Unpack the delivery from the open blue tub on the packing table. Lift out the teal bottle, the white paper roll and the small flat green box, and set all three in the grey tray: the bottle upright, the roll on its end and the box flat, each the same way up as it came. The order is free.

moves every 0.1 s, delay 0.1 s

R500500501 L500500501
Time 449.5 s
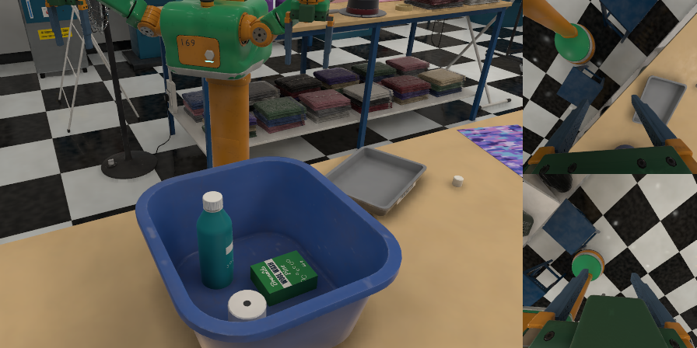C531 R381579548500600500405499532080e378544593 L530581515499600500595500468080e545543559

hold
L502501498498499499500
L506502493496497499500
L510504488493495498500
L514506484490493497500
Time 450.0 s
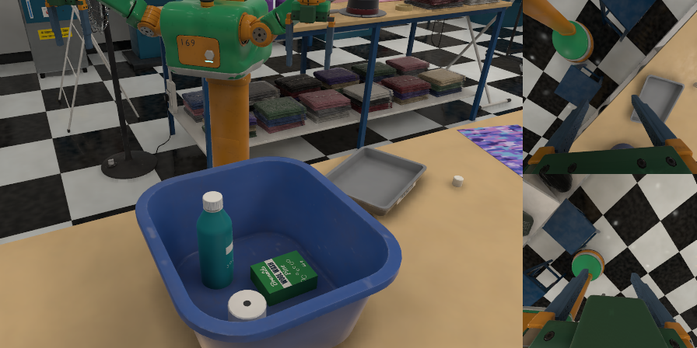C531 R381579548500600501405499532080e378544593 L532582513500600497595499470080e545544559

L519506478488492496500
L523506473485491495500
L526505469482490495500e508508505
L529503465479490494500e508509506
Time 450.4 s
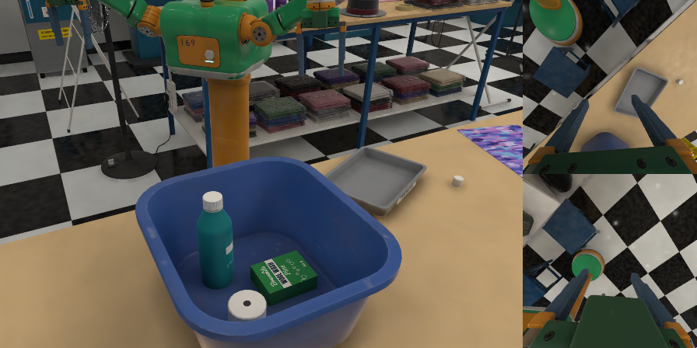C531 R381579548500600501405499531080e378544593 L540585503507598480598490483080e548547560

L531501461477491493500
L531497458474493492500
L527492456472495491500
L521487454470498491500e509518502
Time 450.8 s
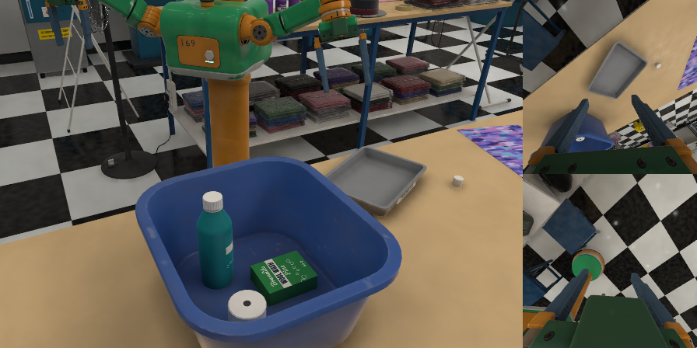C531 R381579548500600501405499531080e378544593 L553586486519586452598479501080e552553562

L511482453468503491500e508518501
L496476454467509491500e508523500
L477471457466514492500e507527497
L458469460465519495500e504529492
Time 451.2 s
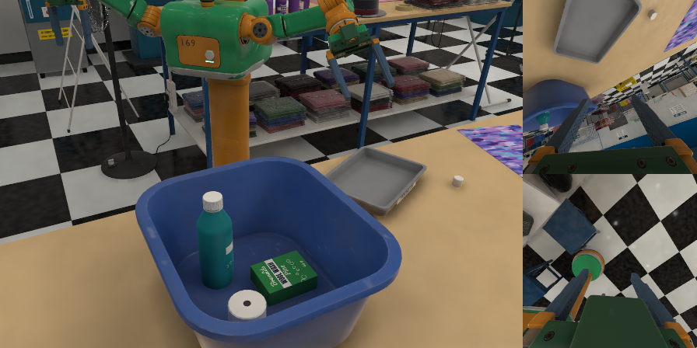C531 R381579548500600501405499532080e378544593 L559579466525553419595470510080e556561562

L444473464466524501500
L442477472469525502500
L452475483472521493500
L464474493475516482500
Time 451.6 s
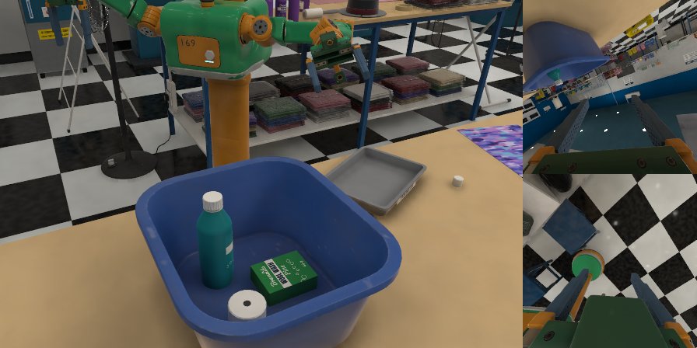C531 R381579548499600501405499532080e378544593 L539568450498508400595469496080e556575557

L467478500478513475500e495515491
L463487503480513472500e493514489
L458499505482513469500e492515488
L455512506485513467500
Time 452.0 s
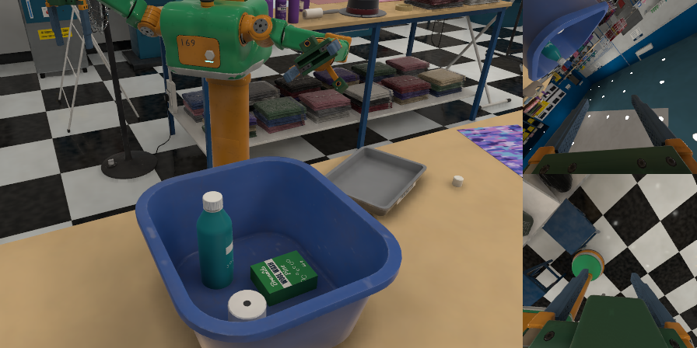C531 R381579548499600501405499531080e378544593 L523559448474481405577437492080e554582553

L453525506489513466500e491514490
L456536505493513465500e489512487
L458546505496513462500e489511489
L456552509497514460500e488509488
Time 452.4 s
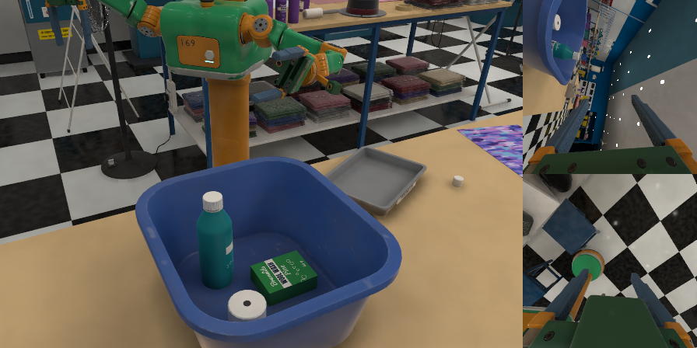C531 R381579548499600501405499531080e378544593 L504569450448486416535407494080e550587548

L453554516498517457500e486508486
L459555519499518455500e484507485
L473553516499515454500e483504484
L490548510499510454500e483500484
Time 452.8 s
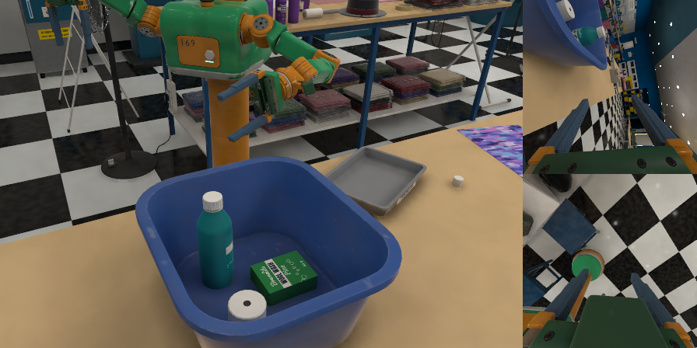C531 R381579548499600501405499531080e378544593 L485593455431523431472404497080e544591543

L508539502499504455500e483497484
L522527496498498457500e483496485
L531514492497493460500e483497487
L539505492497490461500e482495487
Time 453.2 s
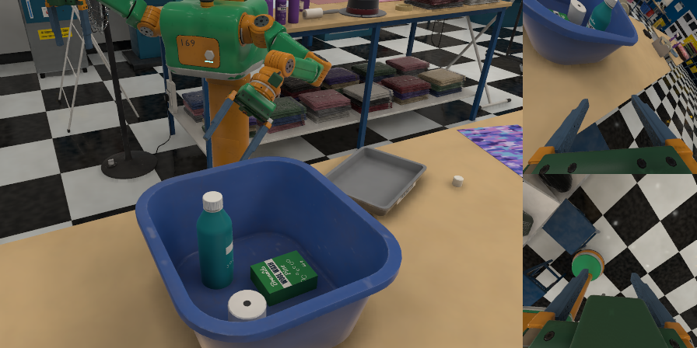C531 R381579548499600501405499532080e378544593 L487611456456562435418443502080e538590536

L545502497499488462500e483495488
L548500505502486463500e483496489
L547495511504485466500e483496490
L545488516504483470500e484495491
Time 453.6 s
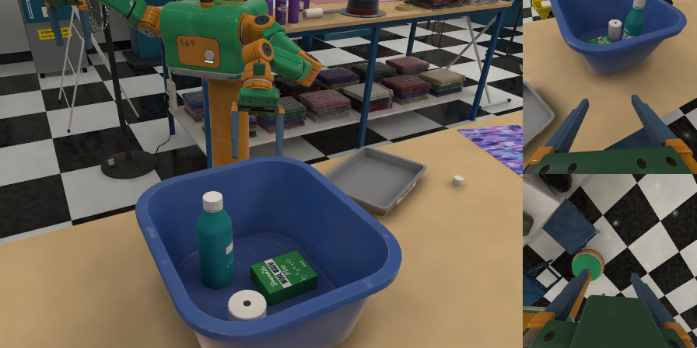C531 R381579548500600501405499532080e378544593 L505612455507573432401497487080e531588532

L546482519502477477500e488492493
L544479517496473488500e496488496
L538482513491474496500e504486500
L532487511490478500500e506488501
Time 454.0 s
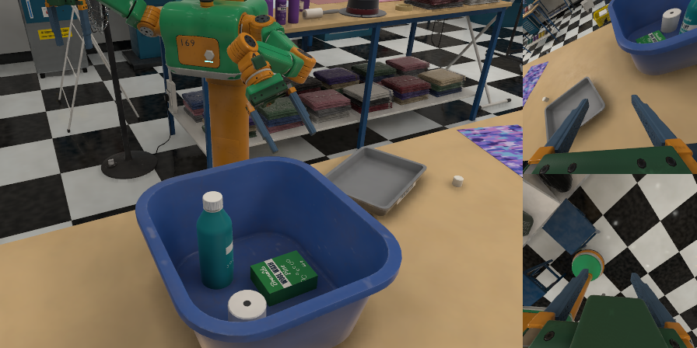C531 R381579548500600501405499531080e378544593 L525605462551565443415529457080e528585529

L528490509491481501500e504491501
L523492508492484501500e504494502
L518493508493488501500e503495501
L513494507494491500500e503495501
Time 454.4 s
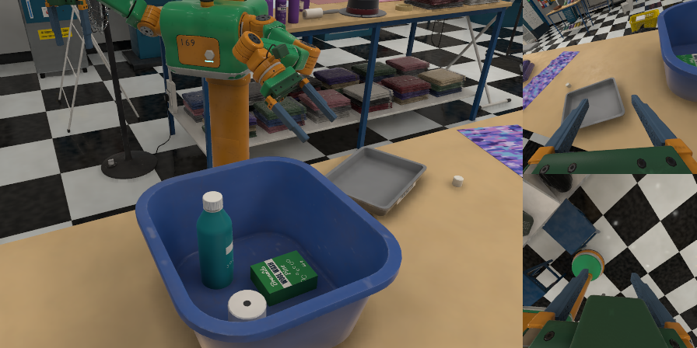C531 R381579548499600501405499531080e378544593 L537600465566558452431520430080e530580530

L508496505496494500500
L505498503498497500500
hold
L500500501
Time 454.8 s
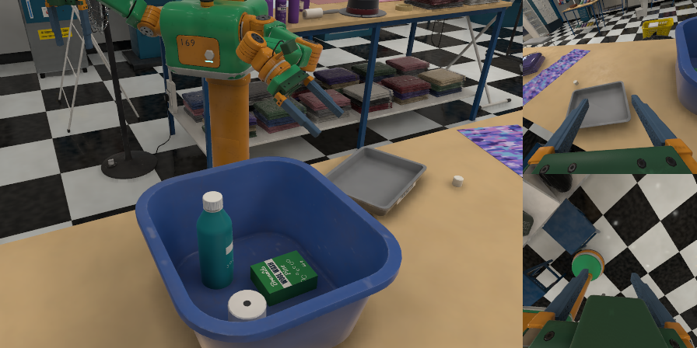C531 R381579548500600501405499532080e378544593 L541599467570555455438515423080e532579531

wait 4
L500500502
hold
L500499502
hold
hold
L501508497500500500460
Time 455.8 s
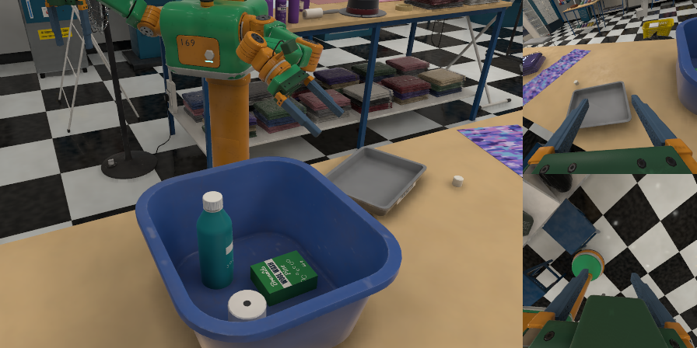C531 R381579548500600501405499531080e378544593 L541599467570555455438516423080e532579531

L503516492500500500460e498501499
L505523488500500500460e497498498
L506529486500500500478e494499496
L507534484e490501494
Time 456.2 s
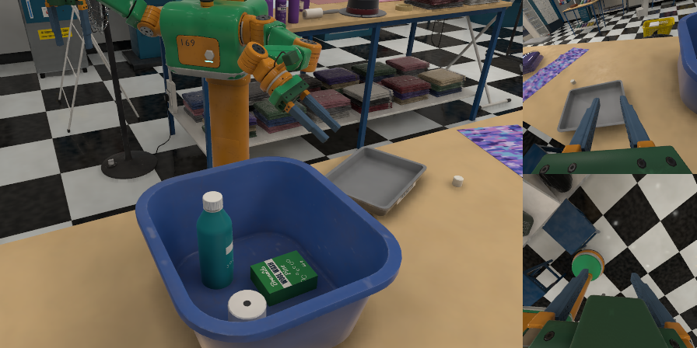C531 R381579548500600501405499532080e378544593 L543605464571555455439516422029e531579530

L507535483500500501500e487507495
L505534486e486512496
L503532490e486511496
L502528494e489509498
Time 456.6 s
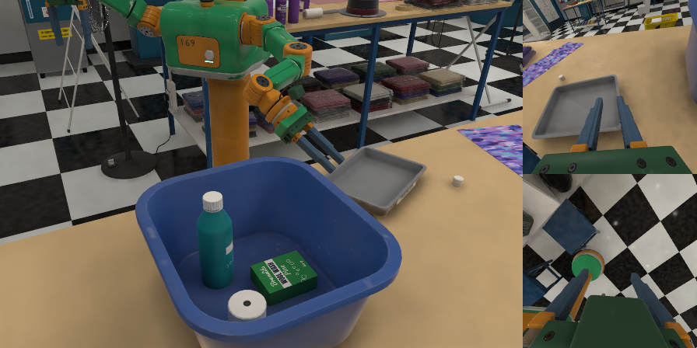C531 R381579548499600500405499531080e378544593 L546620456571555457440516422026e526582528

L501524498e491508498
R500500502 L500518500
L499513501
L499507502
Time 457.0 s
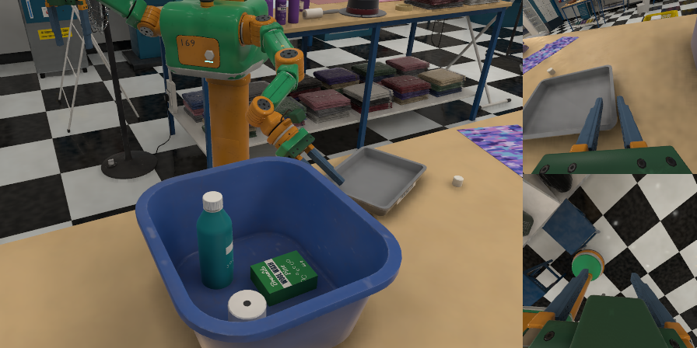C531 R381579548500600501405499531080e378544593 L546631454571555456440516422026e522586527

hold
hold
hold
L500499501500500500474
hold
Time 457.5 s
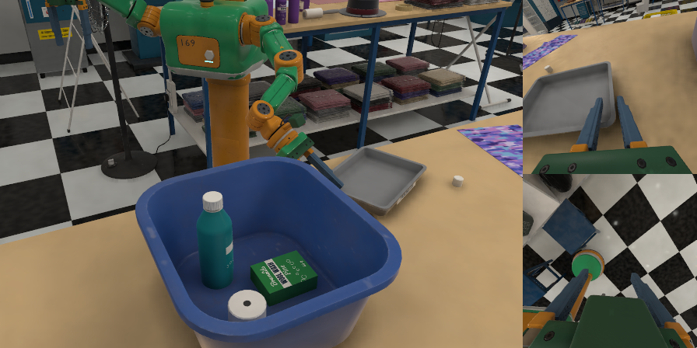C531 R381579548500600501405499531080e378544593 L546633455571555456439516422026e521586527

hold
hold
hold
hold
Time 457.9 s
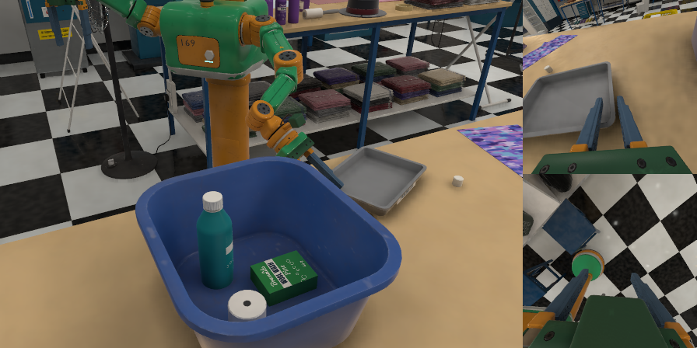C531 R381579548500600501405499531080e378544593 L546633454571555456439516422020e521586527

hold
hold
L504499504
L509499507
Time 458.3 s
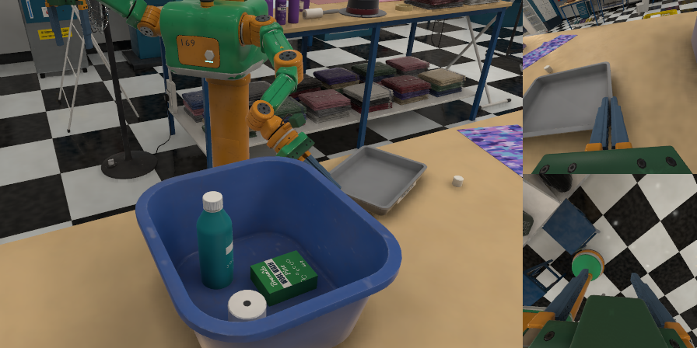C531 R381579548500600501405499531080e378544593 L546633454571555456439515422003e521586527

L515499511500501500500
L518499515
L521499518501501500500
L524500519501502500500
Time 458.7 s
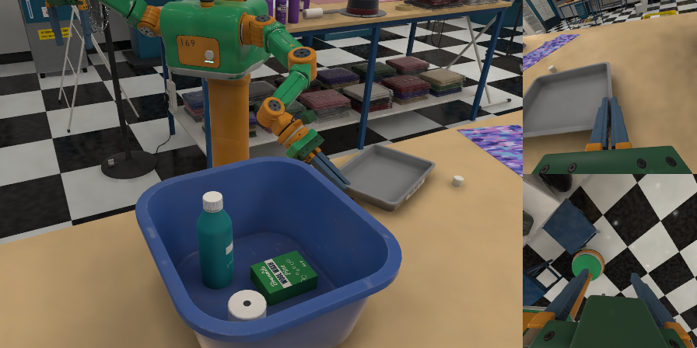C531 R381579548500600501405499531080e378544593 L553632459570555454438515423003e530585530

L527500521501502499500
L529500523501501499500
L528500522501501500500
L525500520
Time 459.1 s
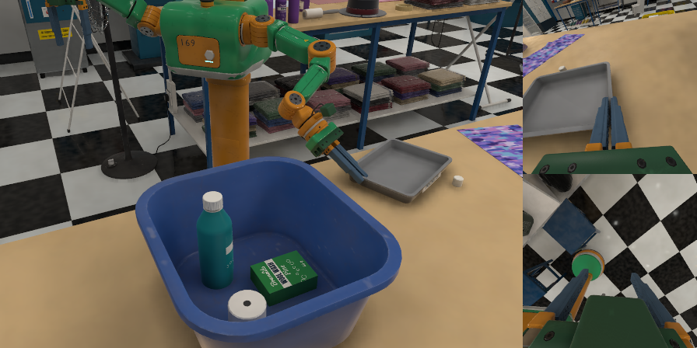C531 R381579548500600501405499531080e378544593 L565632468568555451435515426003e543583539

L521501518501500499500
L518501515501500499500
L515501512502501500500
L513501510
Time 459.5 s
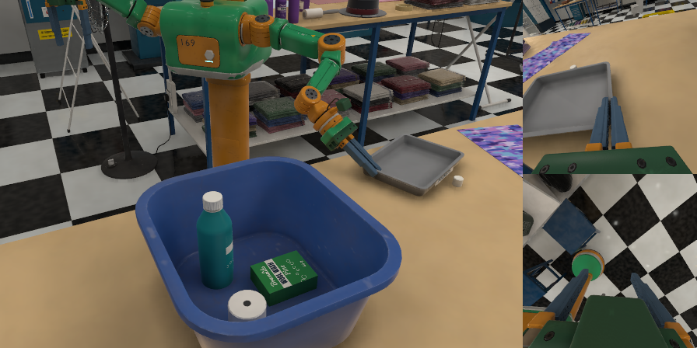C531 R381579548500600501405499532080e378544593 L573632475567555450434515427003e551581548

L508501507
L503501503501499500500
hold
L500501501
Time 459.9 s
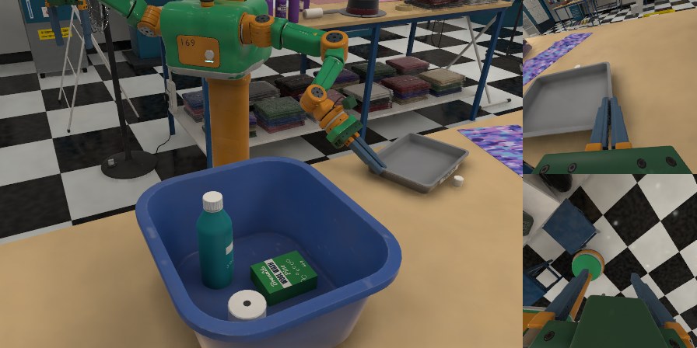C531 R381579548500600501405499531080e378544593 L576632477567555450433515427003e553581551

hold
L500501501501500500523
hold
hold
hold
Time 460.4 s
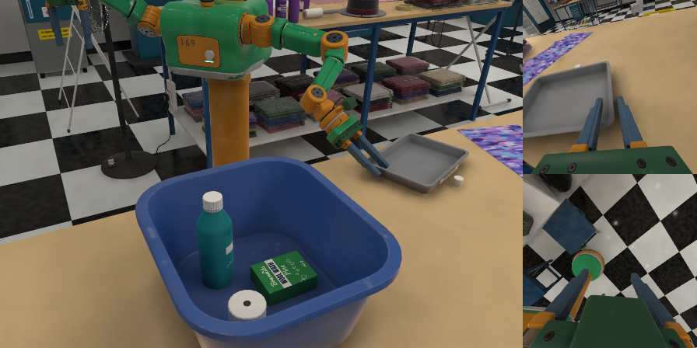C531 R381579548499600501405499531080e378544593 L576632477567555450433516427026e553581551

L500493501
L500483501
L495476497499502500500
L486473490498505500500
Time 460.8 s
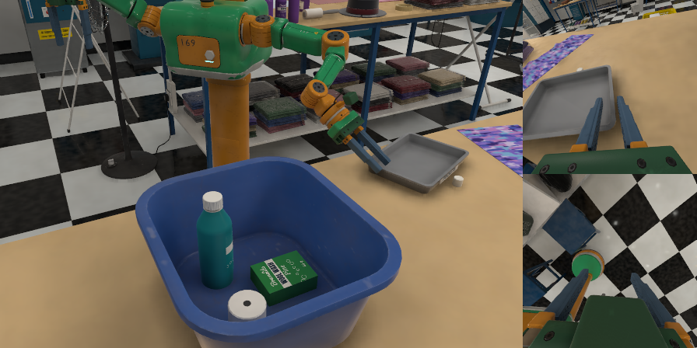C531 R381579548499600501405499531080e378544593 L576628476567555450433516428026e553580551

L476472481498508500500
L467473473497512501500
L462473470497514501500
L461472470496515501500
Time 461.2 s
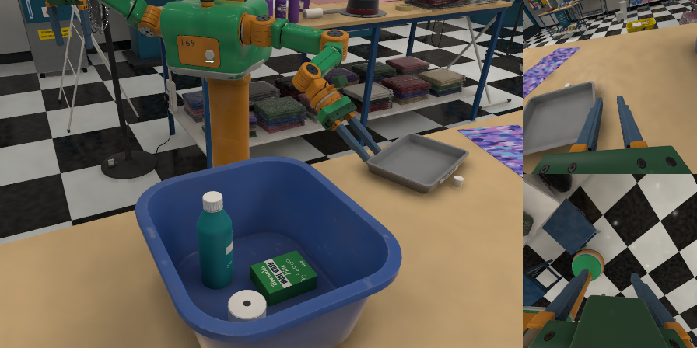C531 R381579548499600501405499532080e378544593 L565616467558555440423513437026e552579549

L461471470496515501500
L462470470496515501500
Re500501499 L461471470497514502500e485492483
L460472470497514502500e482491482
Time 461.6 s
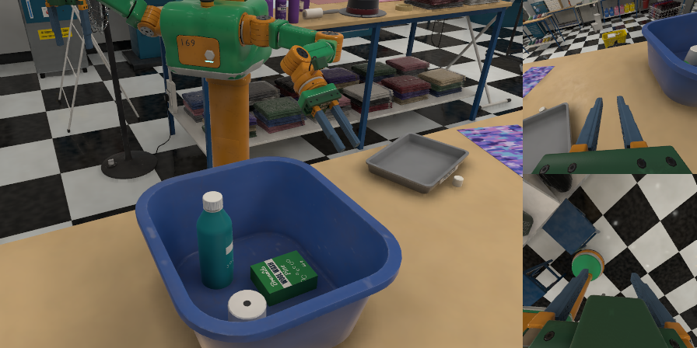C531 R381579548499600501405499531080e378544593 L548604453542553427411508455026e547577543

L460474470496515502500e481491483
L459477469496515502500e479493484
L460481470497515502500
L463486472498513502500
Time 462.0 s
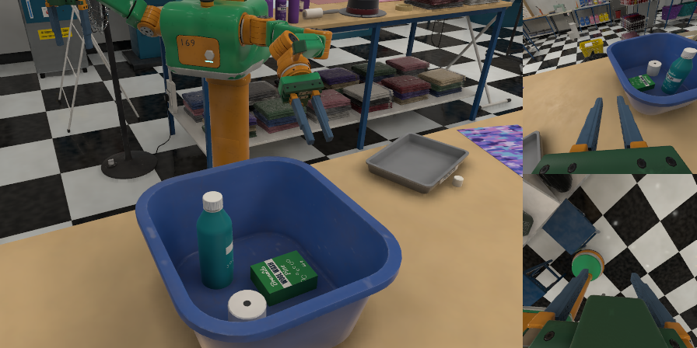C531 R381579548499600501405499531080e378544593 L531594439524552418403504475026e538573535

L468490475497511502500
L473494480497510501500
L479496484498508501500
L484497488499506501500
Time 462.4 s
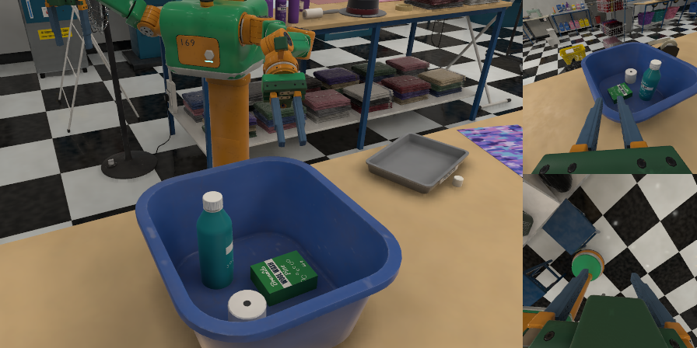C531 R381579548499600501405499531080e378544593 L517591428509551414400501490026e527571528

L490499493499504501500
L495499498
L499500501
hold
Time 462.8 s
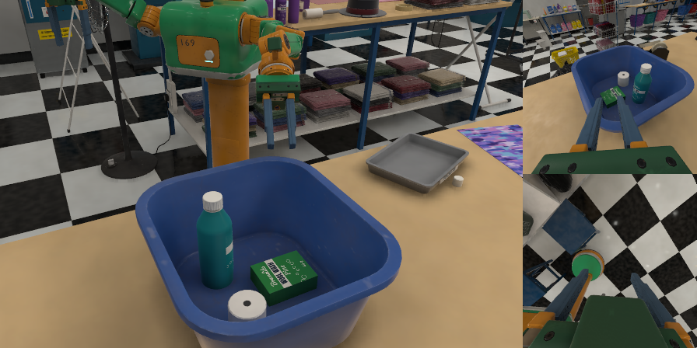C531 R381579548499600501405499531080e378544593 L513590425504550414400500495026e520570526

hold
hold
L500506501500500500474
L501513501501500500500
L501516501
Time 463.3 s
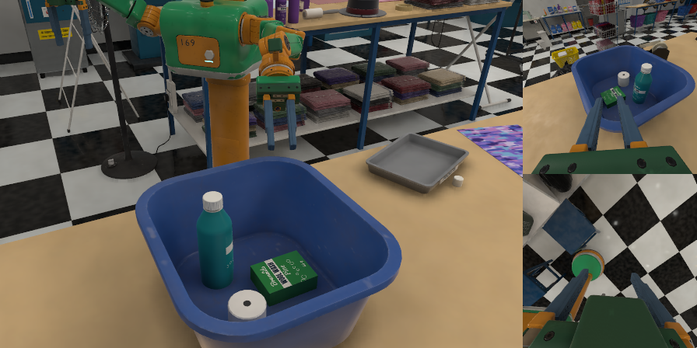C531 R381579548500600501405499532080e378544593 L514591425504550414400500495022e520571526

L501516501501500500500
L501515501502499500500
L501512501
L500510504502500500500
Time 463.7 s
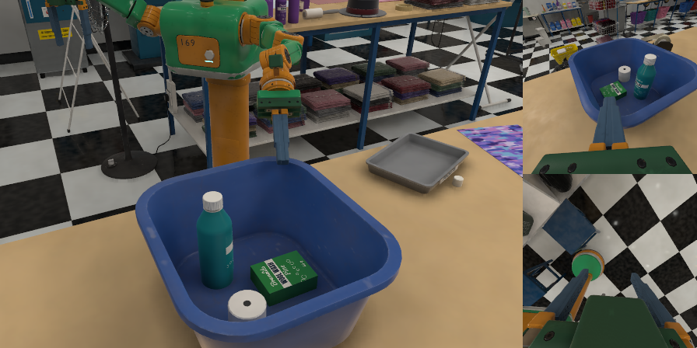C531 R381579548499600501405499531080e378544593 L514598424505552415400500494000e519573526

L501508507503501500500
L503506510505501500500
L506506515507501500500
L508507518508501500500
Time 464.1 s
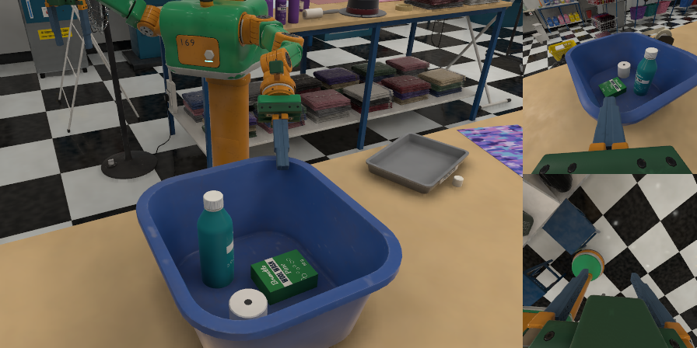C531 R381579549500600501405499532080e378544593 L515601426504555417400500496000e520574526

L510507519509502501500
L511508522511502501500
L513509525512502500500
L514509529513503500500
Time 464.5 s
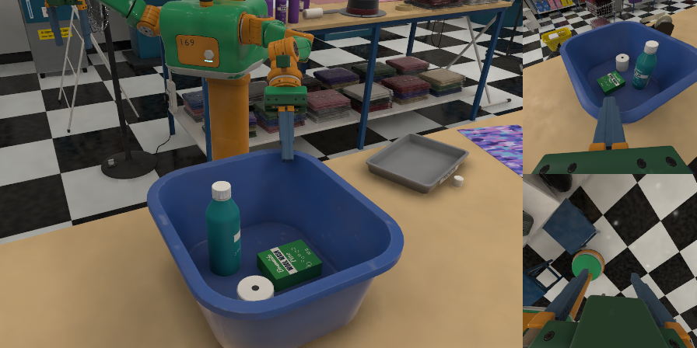C531 R381580549500600501405500531080e378544593 L517601434501565424400500499000e527573528

L516510533513503500500
L518511536513503500500
L519511538513503500500
L519511538512504500500
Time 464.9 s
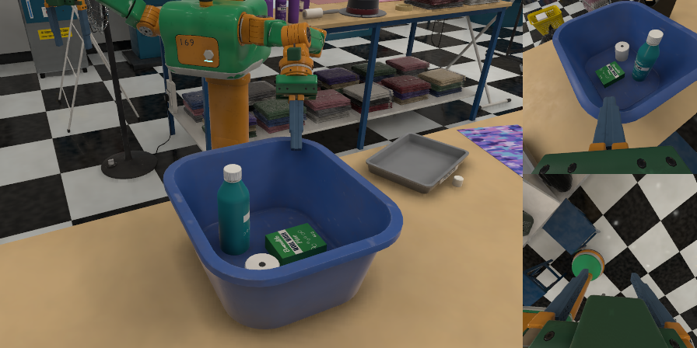C531 R380580549500600501405500532080e378544593 L522602447498576435400501504000e536572533

L518510538511504500500
L518509539510504500500
L518509538508504500500
L517508537507504500500
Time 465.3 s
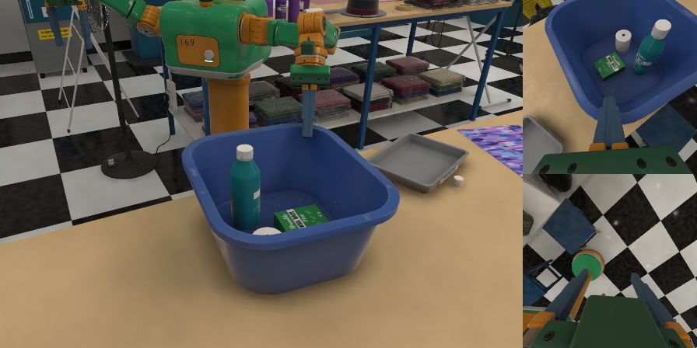C531 R380580548500600501405500531080e378544593 L529603463495584446400500510000e546572541

L516508535506504499500
L515507531504503499500
L514507529503503500500
L513506527503503500500
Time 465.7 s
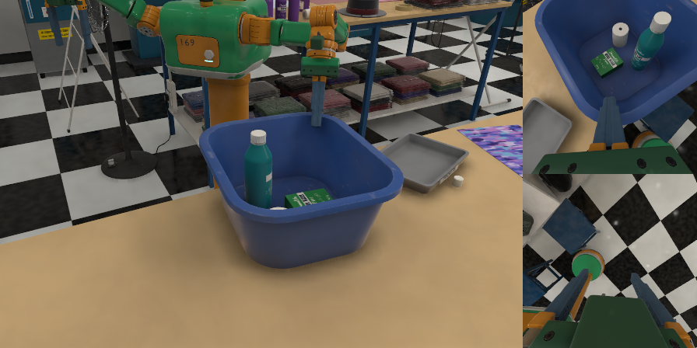C531 R381580549500600501405500531080e378544593 L535604478493587451401501515000e553573551

L511506524503502500500
L510505521502502500500
L509505519502502500500
L508504516502502500500
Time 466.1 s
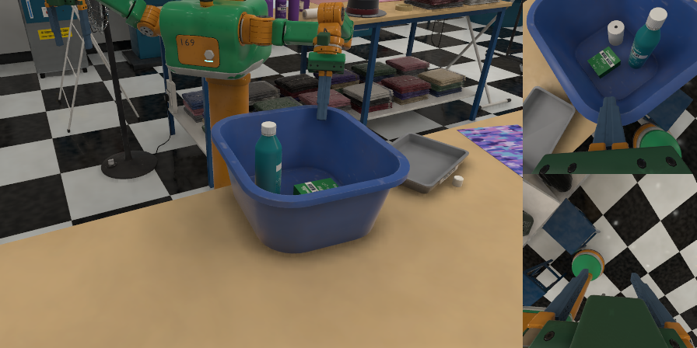C531 R381580548500600501405500532080e378544593 L539604488491588453402501519000e557574560

L507504513
L504503508501501500500
hold
hold
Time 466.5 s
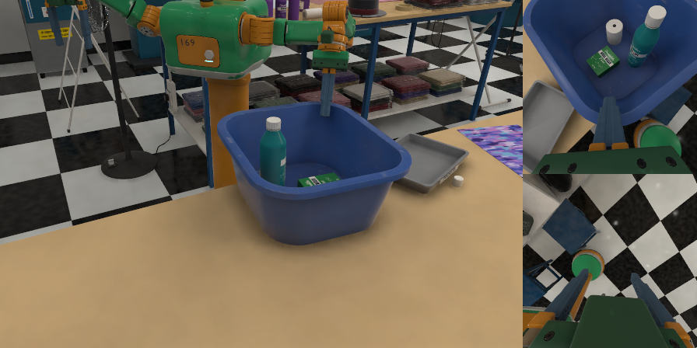C531 R381579548500600501405499531080e378544593 L541605492490588454402500521000e559575564

L497496488500500500540
L491489475499501500540
L481485474494504502540
L473484480488507503540
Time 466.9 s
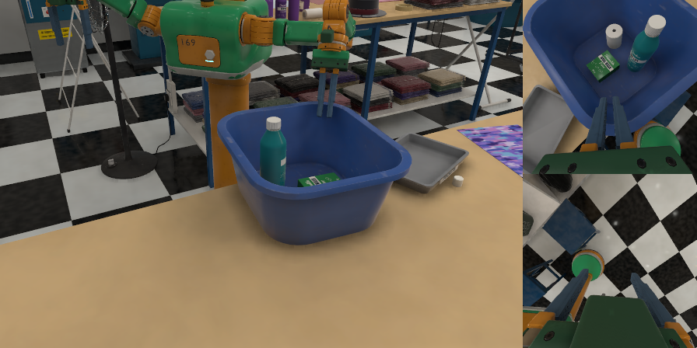C531 R381579548499600500405499531080e378544593 L540603487489588454402500522021e557574558

L469483484485508504540
L469483486485509504500
L472484487486509505500
L475486488488508505500
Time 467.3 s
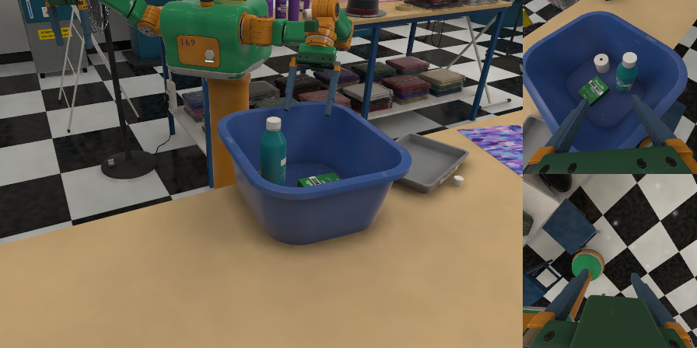C531 R381579549499600501405499532080e378544593 L528596479480578441405500533080e556574556

L478488491490507505500
L481490493491506504500
L486492495493504503500
L490494497495503502500
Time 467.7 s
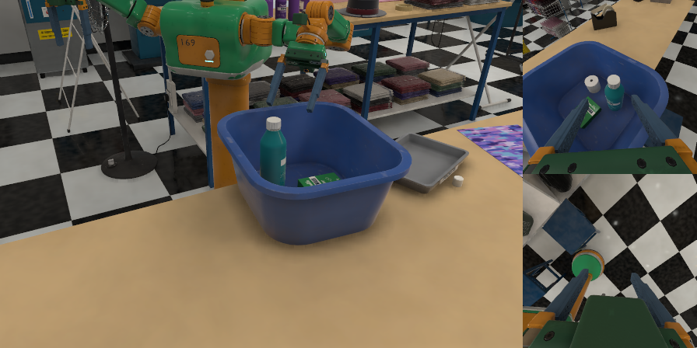C531 R381579548499600501405499532080e378544593 L518591474469567432409500542080e556574556

L494496499497502502500
hold
hold
L497506496
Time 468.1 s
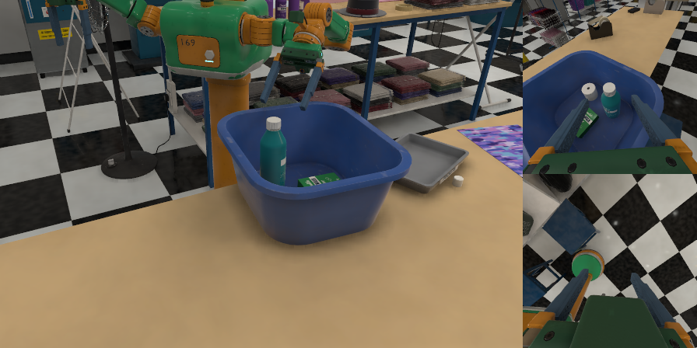C531 R381579548499600501405499531080e378544593 L515589473465563430410500544080e556574556

L494512491
L491518488
L490522487
L491524487
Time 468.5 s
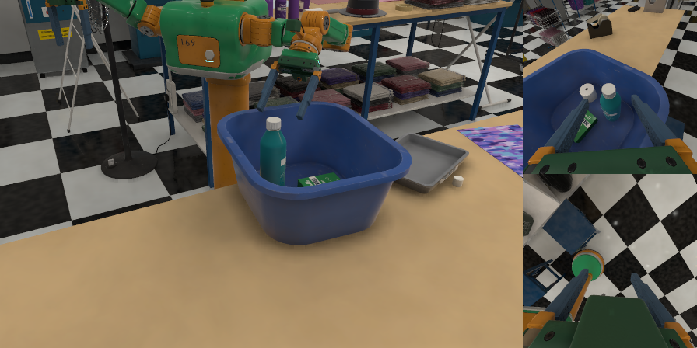C531 R381579548499600501405499531080e378544593 L513594469465563430410500545080e555574554

L492522487
L493520489
L494517491
L496513494
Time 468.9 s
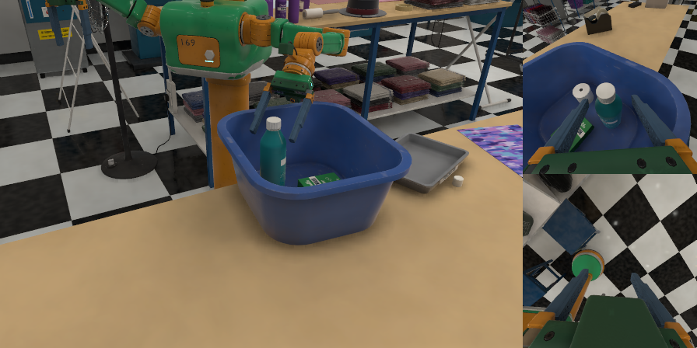C531 R381579548499600501405499531080e378544593 L510604463465563430410500544080e552576549

L497509496
L499505498
hold
hold
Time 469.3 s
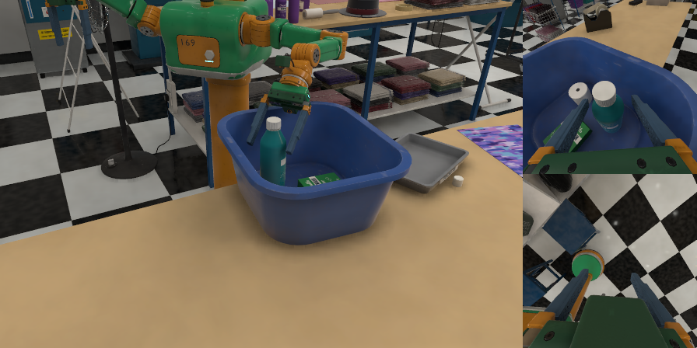C531 R381579548499600501405499531080e378544593 L509609460465563430410500544080e551577548

hold
L499500501500500500460
L499500501500500500460
L500499501500500500460
L500499501500500500460
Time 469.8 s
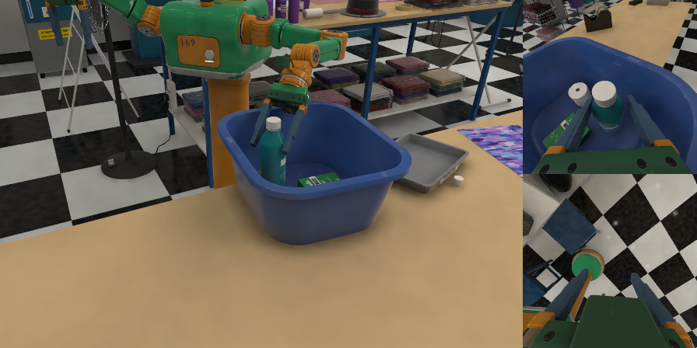C531 R381579548499600501405499532080e378544593 L509609460465563430410500544053e551577547

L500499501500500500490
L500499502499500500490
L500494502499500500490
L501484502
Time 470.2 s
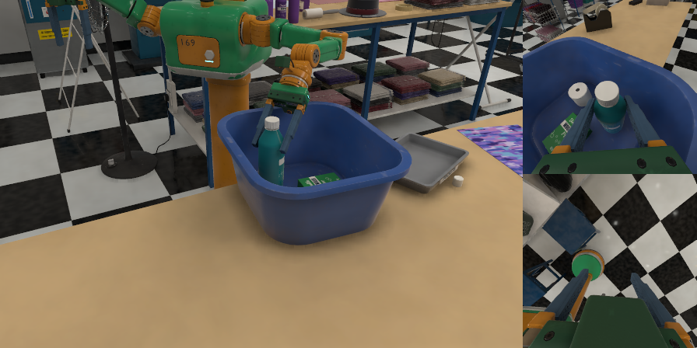C531 R381579548499600501405499531080e378544593 L509609460465563430410500544054e551577548

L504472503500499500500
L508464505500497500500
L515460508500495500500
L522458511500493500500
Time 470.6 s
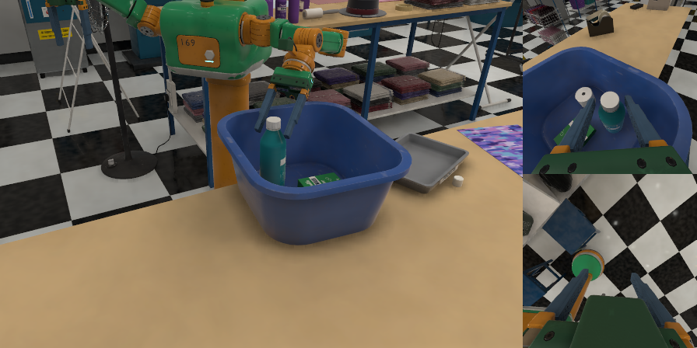C531 R381579548499600501405499531080e378544593 L511599461467563430410500543055e551575548

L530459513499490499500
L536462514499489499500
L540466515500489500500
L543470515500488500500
